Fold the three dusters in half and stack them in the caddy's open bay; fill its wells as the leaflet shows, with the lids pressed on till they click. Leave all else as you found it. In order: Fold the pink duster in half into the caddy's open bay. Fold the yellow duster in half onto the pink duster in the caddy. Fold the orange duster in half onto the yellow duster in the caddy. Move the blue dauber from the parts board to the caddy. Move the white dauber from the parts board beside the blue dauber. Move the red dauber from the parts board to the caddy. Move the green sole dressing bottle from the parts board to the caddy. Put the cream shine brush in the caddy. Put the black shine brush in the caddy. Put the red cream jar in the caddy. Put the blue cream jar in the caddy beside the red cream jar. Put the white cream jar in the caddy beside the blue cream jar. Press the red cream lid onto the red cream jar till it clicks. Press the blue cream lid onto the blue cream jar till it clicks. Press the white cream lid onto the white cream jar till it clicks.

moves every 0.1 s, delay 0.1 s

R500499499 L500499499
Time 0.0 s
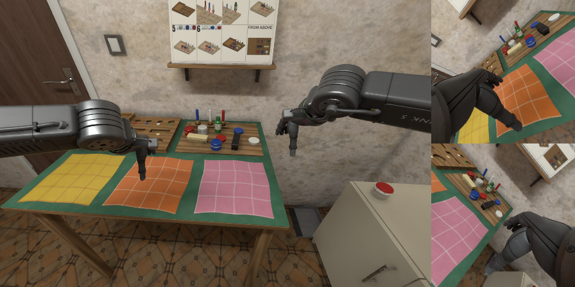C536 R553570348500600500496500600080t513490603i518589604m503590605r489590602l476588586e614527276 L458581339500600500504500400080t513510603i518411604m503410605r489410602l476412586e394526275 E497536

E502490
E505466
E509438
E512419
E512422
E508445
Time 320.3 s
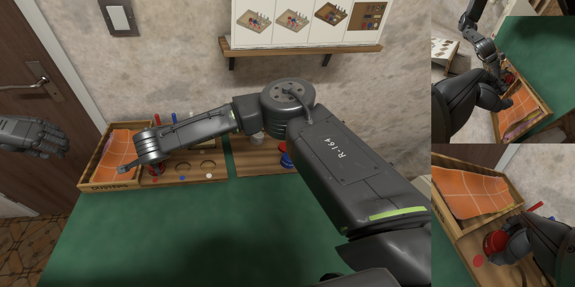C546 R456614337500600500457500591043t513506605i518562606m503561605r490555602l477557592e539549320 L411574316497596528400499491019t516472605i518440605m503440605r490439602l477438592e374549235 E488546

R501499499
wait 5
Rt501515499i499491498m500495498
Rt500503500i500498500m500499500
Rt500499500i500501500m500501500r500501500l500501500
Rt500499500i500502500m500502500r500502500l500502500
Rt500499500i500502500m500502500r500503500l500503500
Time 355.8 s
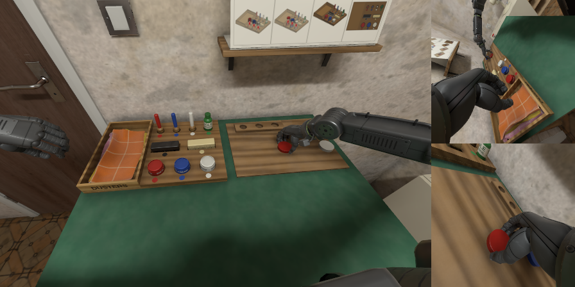C546 R571619361500600500455500589044t513510605i518567605m503566605r489560602l477561592e621552281 L411573316497596528400499491019t516472605i518440605m503440605r490439602l477438592e374549235 E488546

hold
hold
R500494499
R498487498
R488474495
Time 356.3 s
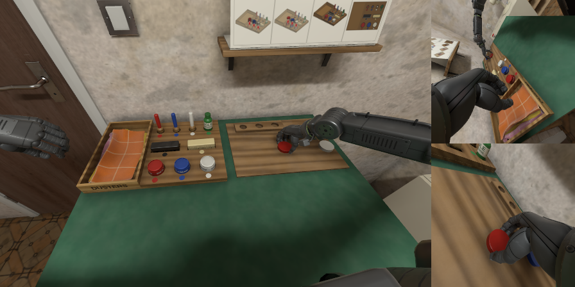C546 R571618361500600500455500589044t513510605i519567605m503566605r489559602l477560592e621552281 L411573316497596528400499491019t516472605i518440605m503440605r490439602l477438592e374549235 E488546

R476466491
R462468487
R452476485
R447486483500501500500
R445491483e483491525
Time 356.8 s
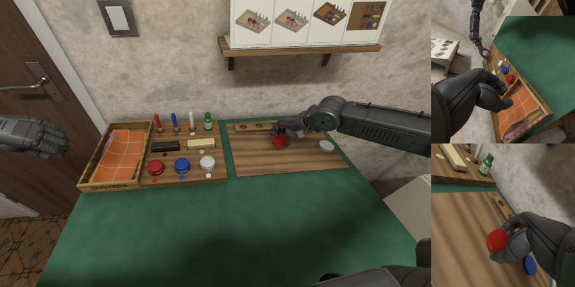C546 R560607358500600500455500589044t513510605i519567605m503566605r489559602l477560592e620550282 L411573316497596528400499491019t516472605i518440605m503440605r490439602l477438592e374549235 E488546

R444494482e478490529
R444495482
R444495482
R444495481
R444494481500501500500
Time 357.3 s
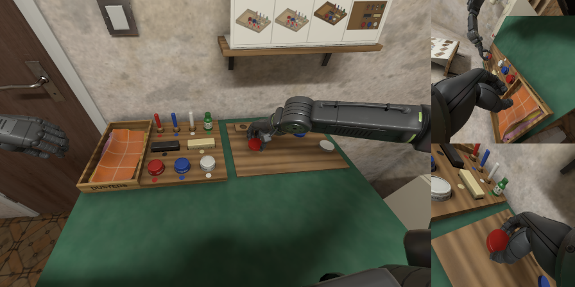C546 R535604351500600500456500590044t513510605i519567605m503566605r489559602l477560592e610545297 L411573316497596528400499491019t516472605i518440605m503440605r490439602l477438592e374549235 E488546

R444494482e462492533
R444495483e456492533
R444497484e454493531
R444498485500500501500e449496529
R443499487e448496526
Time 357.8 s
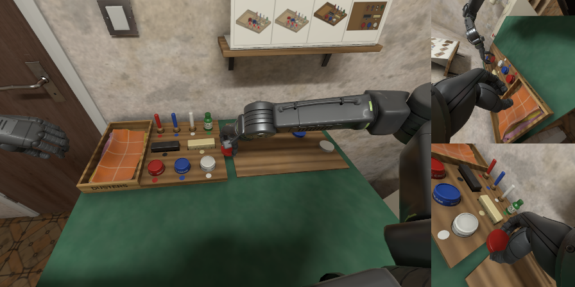C546 R511603344501600500457500590044t513510605i519567605m503566605r489559602l477560592e592543310 L411574316497596528400499491019t516472605i518440605m503440605r490439602l477438592e374549235 E488546

R443500488
R443500489
R443500489
R443501489500501500500
R443501489e439501509
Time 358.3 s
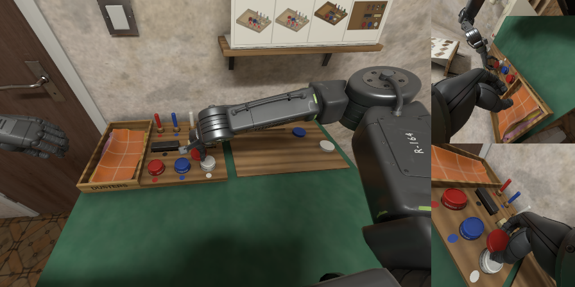C546 R486603340501600500457501590044t513510605i519567605m503566605r489559602l477560592e569542319 L411573316497596528400499491019t516472605i518440605m503440605r490439602l477438592e374549235 E488546

R443501489e438494504
R444503489e440492500
R446506490501501501500e441496496
R456509492
R467510495t504538488i498475494
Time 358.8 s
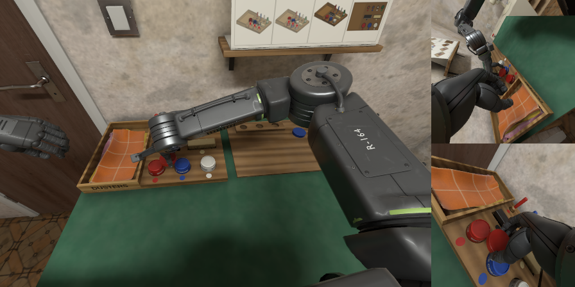C546 R465604337501600499458501591044t513510605i519567605m503566605r489559602l477560592e549541320 L411574316497596528400499491019t516472605i518440605m503440605r490439602l477438592e374549235 E488546

R482507498
hold
hold
hold
hold
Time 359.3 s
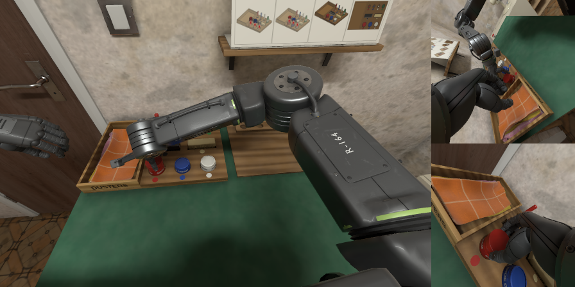C546 R456607336500600500458500591044t514510605i518567605m503566605r489559602l477560592e539543319 L411573316497596528400499491019t516472605i518440605m503440605r490439602l477438592e374549235 E488546

hold
hold
R502500499
R503499500
hold
R502499500
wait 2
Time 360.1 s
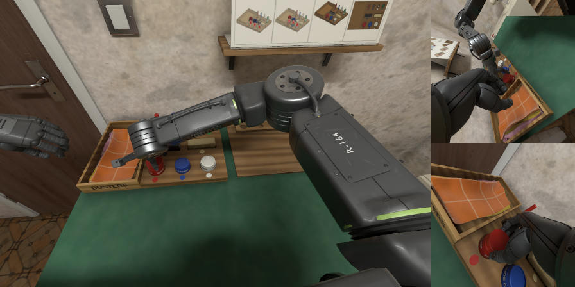C546 R456607336500600500458500591044t514510605i518567605m503566605r489559602l477560592e540543320 L411573316497596528400499491019t516472605i518440605m503440605r490439602l477438592e374549235 E488546

R501500498
R501501498
R502502497500499501500
R502502498
R502502499t501538488i499476494
R501503499500500500500
R501503499
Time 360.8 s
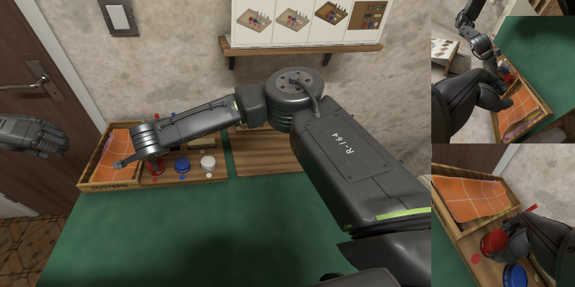C546 R456608336500600500457500590044t514510605i518567605m503566605r489559602l477560592e540543320 L411573316497596528400499491019t516472605i518440605m503440605r490439602l477438592e374549235 E488546

R500503499r500495498
R501503499
R501504499
R501504499t502535490i498477495r501497500
R501503499t501528494i498481496m501487497r501499500
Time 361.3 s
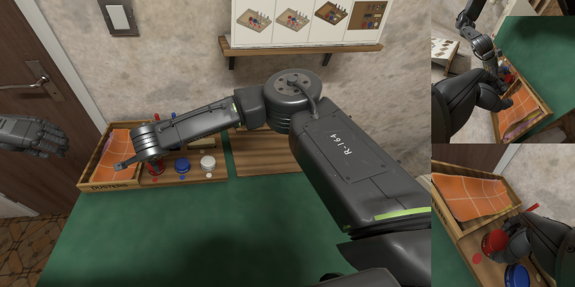C546 R456609336500600500458500591044t513510605i518567605m503566605r489557601l477560592e540544320 L411573316497596528400499491019t516472605i518440605m503440605r490439602l477438592e374549235 E488546

R501502499
Ri500482497
Rt501532492i500480496
Rt501536490i500478495m500486496r500497500
Rt502539488i499476494m500485496r500497499
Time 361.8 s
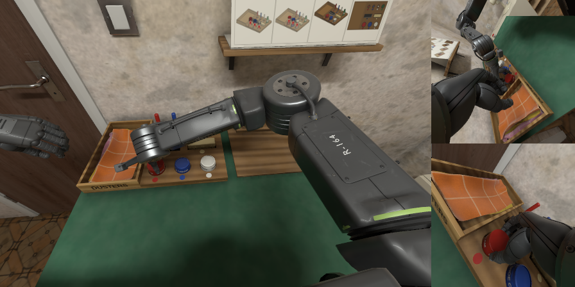C546 R456610336500600500458500591044t513509605i517566605m504566606r490557602l477560592e540545320 L411573316497596528400499491019t516472605i518440605m503440605r490439602l477438592e374549235 E488546

hold
R501502499r500499500
R501504499m501485496
R501506499
R501507499
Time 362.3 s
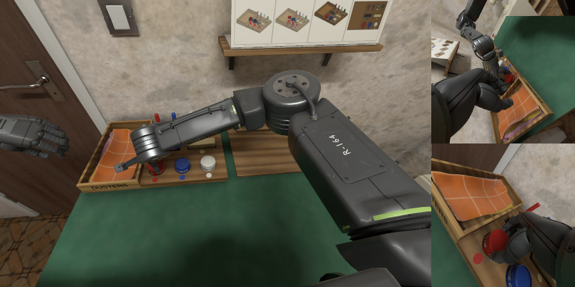C546 R456610336500600500458499591044t513510605i517567605m503565605r489557602l477560592e540545320 L411573316497596528400499491019t516472605i518440605m503440605r490439602l477438592e374549235 E488546

hold
R501507499
R502507499
R502508499
hold
Rt503539487i500477494m501486496
hold
R501508499
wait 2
R502505499
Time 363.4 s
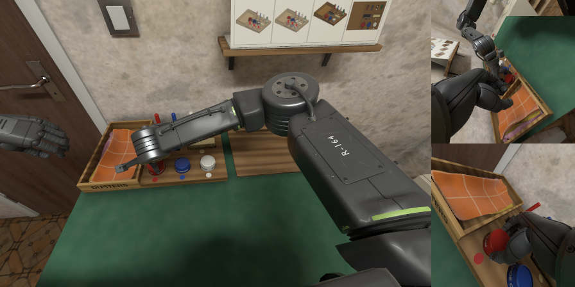C546 R456611336499600501458499591044t513510604i517567605m502565605r489557602l477560592e539546320 L411573316497596528400499491019t516472605i518440605m503440605r490439602l477438592e374549236 E488546

R502502499
R502500499
R501498499
R501498499
hold
Rt502536490i500479496m501487497r501499499
Rt502534491i500480496
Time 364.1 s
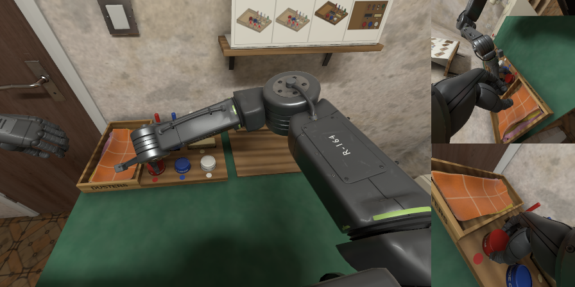C546 R456610336500600500458500591044t514510604i517567605m502565605r489557602l477560592e540545320 L411573316497596528400499491019t516472605i518440605m503440605r490439602l477438592e374549235 E488546

hold
Rt501528494i500483497m501489498r500497499
hold
hold
R502497499
R502495499
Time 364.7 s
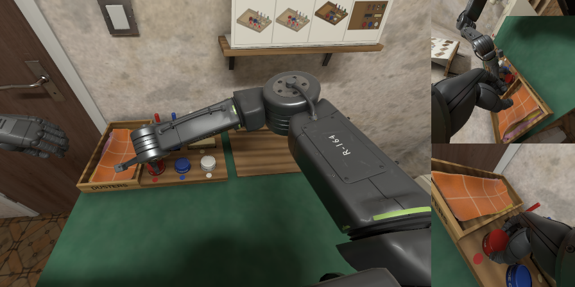C546 R456610336500600500458500591044t514509604i518567605m503566606r489557602l477560592e540545320 L411573316497596528400499491019t516472605i518440605m503440605r490439602l477438592e374549235 E488546

hold
R501496499
hold
Rt501532492i499481496m501487497
Rt501531493m501488497
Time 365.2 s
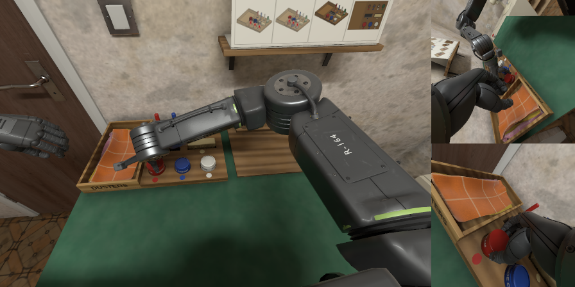C546 R456609336500600500458500591044t514509604i517567605m503566606r489557602l477560592e540545320 L411573316497596528400499491019t516472605i518440605m503440605r490439602l477438592e374549235 E488546

Rt501529494i500483497
Rr501498500
hold
R502500499
R502502499
R501503499r500499500
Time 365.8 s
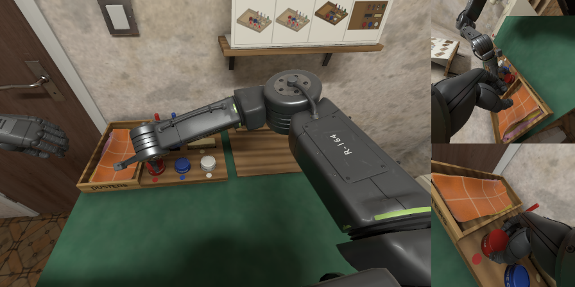C546 R456609336500600500458500591044t514509604i518567605m503566606r490557602l477560592e540545320 L411573316497596528400499491019t516472605i518440605m503440605r490439602l477438592e374549235 E488546

R501503499
R501502499
hold
hold
Rt501522496i499487498m500491498r500499500
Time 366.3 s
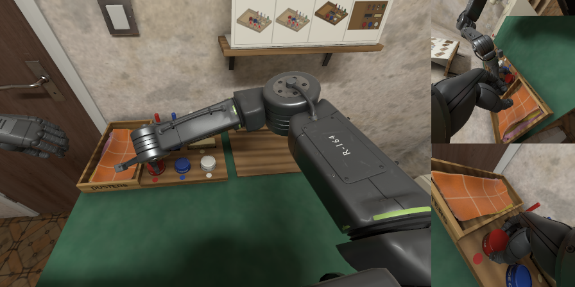C546 R456610336500600500458500591044t514509605i518567605m503566606r490558603l477560592e540545320 L411573316497596528400499491019t516472605i518440605m503440605r490439602l477438592e374549235 E488546

Rt500508500i500496500m500497500r500499500
Rt500499500i500501500m500501500r500501500l500501500
Rt500499500i500501500r500502500l500502500
Rt500499500i500502500m500502500r500503500l500503500
R501500499t500498500i500502500m500502500r500503500l500503500
Rt500495500i500506500m500506500r500507500l500507500
Rt499492500i500510500m500510500r500513500l500517498
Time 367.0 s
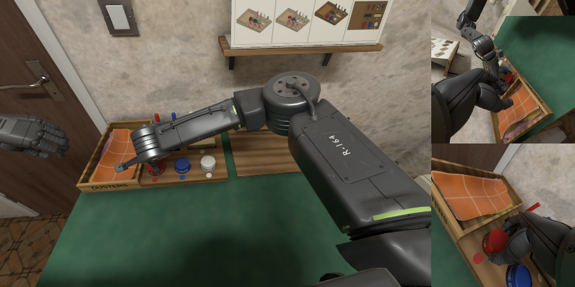C546 R456610336500600500458500591050t514506605i518570605m503569606r489561603l477563592e540545320 L411573316497596528400499491019t516472605i518440605m503440605r490439602l477438592e374549235 E488546

Rt499490500i500512500m500513500r500519500l500519497
Rt499494500i499508500
Ri499503500r500510499
Rm500501499
R501498499
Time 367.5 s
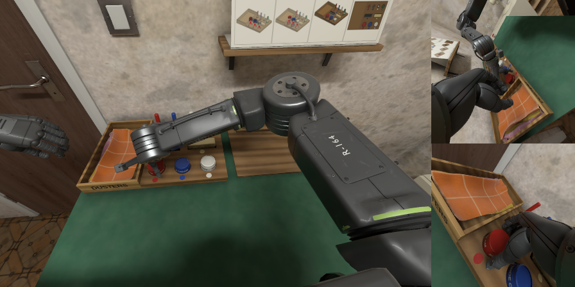C546 R456610336500600500458500591073t513496605i518582605m503582606r489580603l477581589e540546320 L411573316497596528400499491019t516472605i518440605m503440605r490439602l477438592e374549235 E488546

R501492499
R504485500
R518478503e516484501
R531476506
R530481506
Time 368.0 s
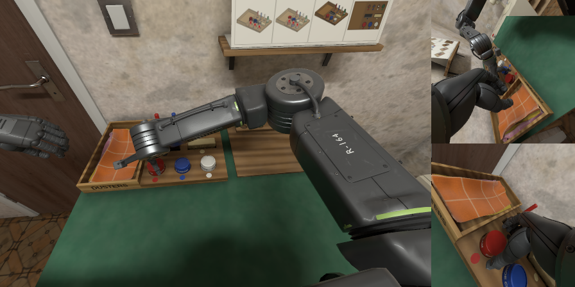C546 R457607336500600500458500591072t513497605i517582605m503582605r489582602l477581589e542543320 L411573316497596528400500491019t516472605i518440605m503440605r490439602l477438592e374549235 E488546

hold
hold
hold
R500499499
hold
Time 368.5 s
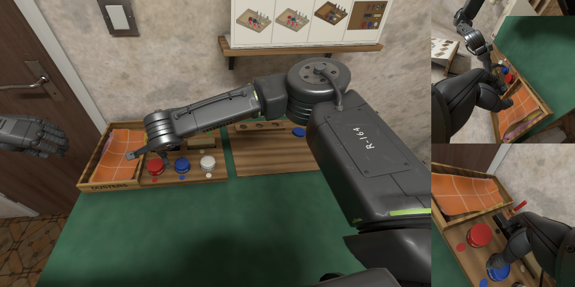C546 R464602337500600500458500591072t513497605i517582605m503582605r489582602l477581589e549540320 L411573316497596528400500491019t516472605i518440605m503440605r490439602l477438592e374549235 E488546

R513498502500501500500
R533498506
R552498510e547495499
R563498512500501500500
R566498512
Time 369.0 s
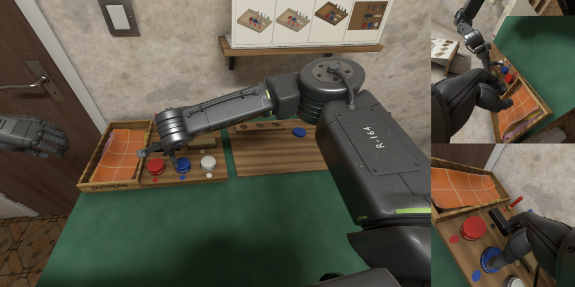C546 R473602339500600500458500591072t513497605i517582605m503582605r489582602l477581589e557539320 L411573316497596528400500491019t516472605i518440605m503440605r490439602l477438592e374549235 E488546

R566498512
R566499512500501499500
R566499513e560501479
R565500514e556502476
R564500517e552501473
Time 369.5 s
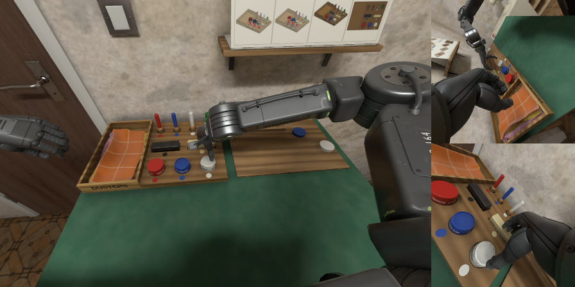C546 R502601345500600500459500591072t513497605i517582605m503582605r489582602l477581589e588539312 L411573316497596528400500491019t516472605i518440605m503440605r490439602l477438592e374549235 E488546

R563502521
R562503524
R561503526500501500500
R561504527
R561504527
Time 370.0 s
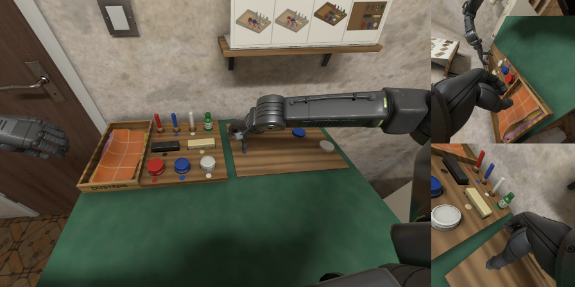C546 R528602354500600500460500592072t513497605i517582605m503582605r489582602l477581589e607543299 L411573316497596528400500491019t516472605i518440605m503440605r490439602l477438592e374549235 E488546

R561503527500501499500e523505477
R560503527e519503479
R560503527
R560503527
R560503526500501500500
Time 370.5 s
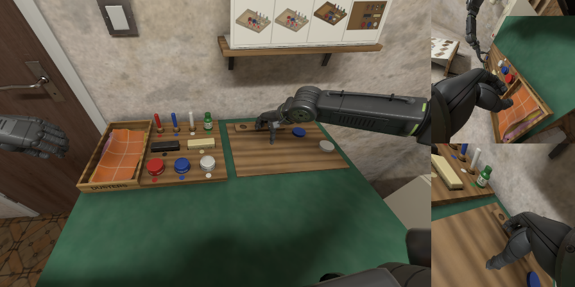C546 R554604365500600500461500592072t513497605i517582605m503582605r489582602l477581589e615545290 L411573316497596528400499491019t516472605i518440605m503440605r490439602l477438592e374549235 E488546

R560503526
R560503526
R560506526e500503501
R559511526
R552515522
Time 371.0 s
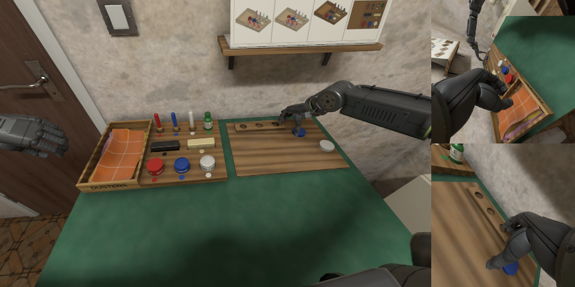C546 R576605375500600499461501592072t513497605i517582605m503582605r489582602l477581589e617547287 L411573316497596528400499491019t516472605i518440605m503440605r490439602l477438592e374549235 E488546

R540517517
R525518510
R513520505
R505518501
hold
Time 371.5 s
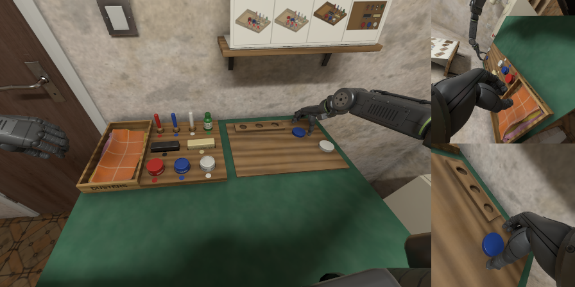C546 R593614382500600500461500592072t513497605i517582605m503582605r489582602l477581589e615551290 L411573316497596528400499491019t516472605i518440605m503440605r490439602l477438592e374549235 E488546

hold
hold
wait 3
R499499499
R498499498
hold
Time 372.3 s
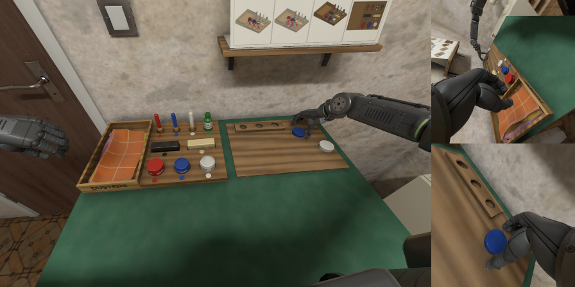C546 R593616382500600500461500592072t513497605i517582605m503582605r489582602l477581589e615552291 L411573316497596528400499491019t516472605i518440605m503440605r490439602l477438592e374549235 E488546

hold
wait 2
R499500500
R499501502
R499502502
R499503501
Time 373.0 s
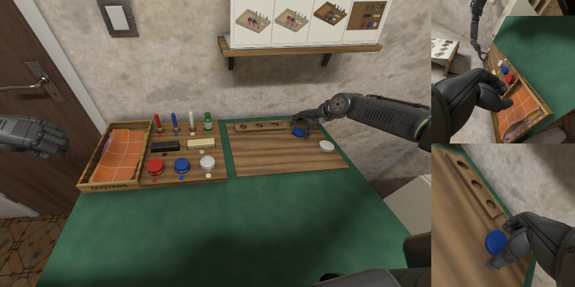C546 R592616382500600500461500592072t513497605i517582605m503582605r489582602l477581589e615552291 L411573316497596528400499491019t516472605i518440605m503440605r490439602l477438592e374549235 E488546

R500504500
R500504499
R500503499
R500503499
R500503499
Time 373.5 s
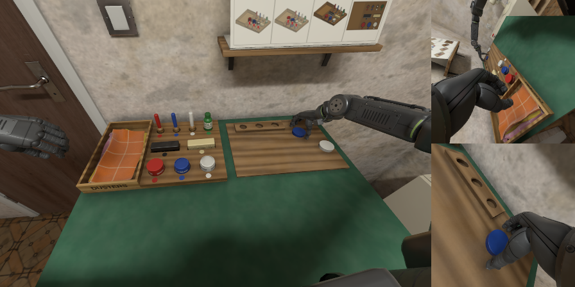C546 R592618382500600500461500592072t513497605i517582605m503582605r489582602l477581589e614552292 L411573316497596528400499491019t516472605i518440605m503440605r490439602l477438592e374549235 E488546

R500503499
R500503499
R500502499m501500501
R500499499500500500500
hold
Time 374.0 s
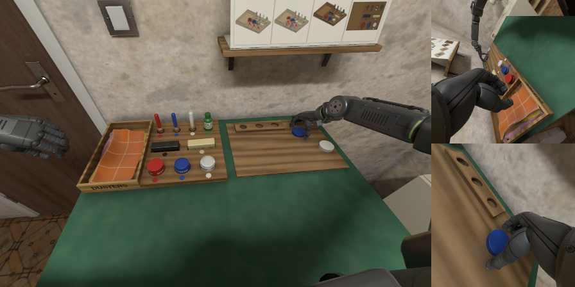C546 R592619383500600501461500592072t513497605i517582606m503581605r489582602l477581589e614553292 L411573316497596528400499491019t516472605i518440605m503440605r490439602l477438592e374549235 E488546

hold
hold
Rm501501500
hold
hold
R500499499m500501500
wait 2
R500498499
R500497499
hold
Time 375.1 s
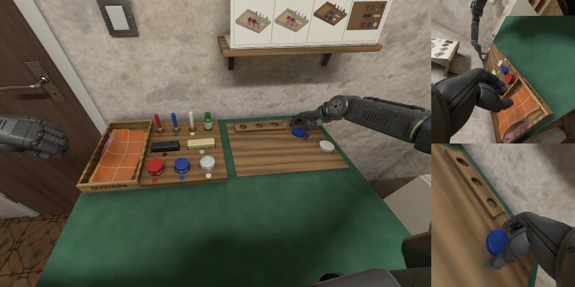C546 R592618383500600500461500592073t513497605i517582606m504582605r489582602l477581589e614553291 L411573316497596528400499491019t516472605i518440605m503440605r490439602l477438592e374549235 E488546

hold
Rm500499500
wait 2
Rt500504500i500496500m500495500r500495500l500495502
hold
Rt500504500i500496500m500495500r500495500l500495502
Rt500504500i500496500m500495500r500495500l500495501
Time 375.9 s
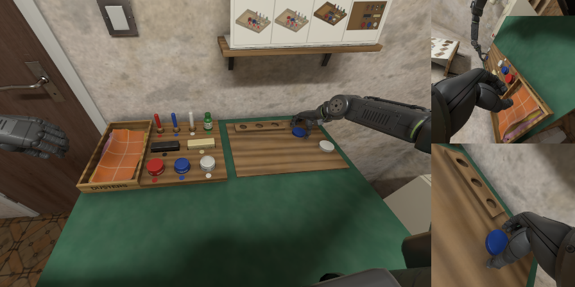C546 R592618383500600500461500592065t513500605i517578606m504578605r489578602l477576591e614553291 L411573316497596528400499491019t516472605i518440605m503440605r490439602l477438592e374549235 E488546

Rt500504500i500496500m500495500r500495500l500495500
Rt500504500i500496500m500495500r500495500
Rt500504500i500496500m500495500r500495500l500497500
Rt500504500i500496500m500495500r500495500l500495500
Rt500504500i500496500m500495500r500495500
